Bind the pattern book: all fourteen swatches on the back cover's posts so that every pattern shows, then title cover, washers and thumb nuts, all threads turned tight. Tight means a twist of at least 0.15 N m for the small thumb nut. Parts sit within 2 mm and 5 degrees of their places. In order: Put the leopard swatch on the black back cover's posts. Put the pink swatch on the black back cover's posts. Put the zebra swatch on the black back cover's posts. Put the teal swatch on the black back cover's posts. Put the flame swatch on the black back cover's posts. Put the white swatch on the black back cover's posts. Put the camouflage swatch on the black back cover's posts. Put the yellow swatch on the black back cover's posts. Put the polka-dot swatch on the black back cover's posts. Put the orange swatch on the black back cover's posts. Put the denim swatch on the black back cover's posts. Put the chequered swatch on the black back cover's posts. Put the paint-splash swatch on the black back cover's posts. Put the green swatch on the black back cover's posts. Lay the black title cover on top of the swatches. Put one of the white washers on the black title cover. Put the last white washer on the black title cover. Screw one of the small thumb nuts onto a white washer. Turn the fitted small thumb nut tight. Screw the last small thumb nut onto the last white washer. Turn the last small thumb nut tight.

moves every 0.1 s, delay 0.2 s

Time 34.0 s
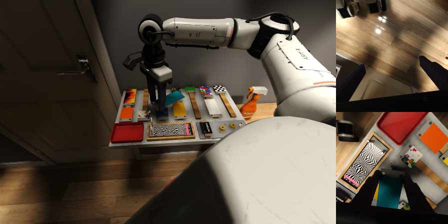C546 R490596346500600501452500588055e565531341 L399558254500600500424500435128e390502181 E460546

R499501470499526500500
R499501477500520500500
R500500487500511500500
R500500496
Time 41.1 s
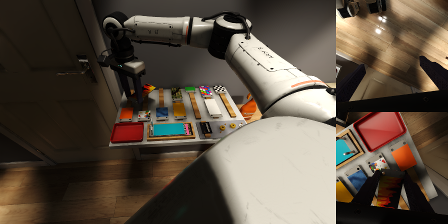C546 R468596356500600501425499566055e542531342 L399558254500600500424500435128e390502181 E460546

R531501465499532500500
R531501465499533499500
R529502466499532499500
R523502472499525500500
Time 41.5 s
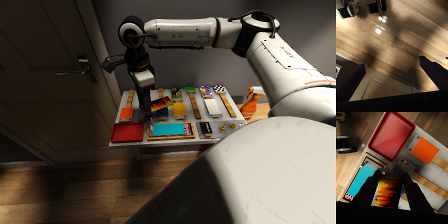C546 R482596340499600501465499594055e557531342 L399558254500600500424500435128e390502181 E460546

R516501481499517500500
R508500490499509499500
R503500497499503499500
R500500499
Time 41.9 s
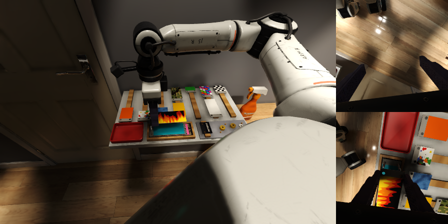C546 R489596332500600501493499600055e564531341 L399558254500600500424500435128e390502181 E460546

hold
R499501500
R496503500e496496500
R493504499e493497501
R493504499
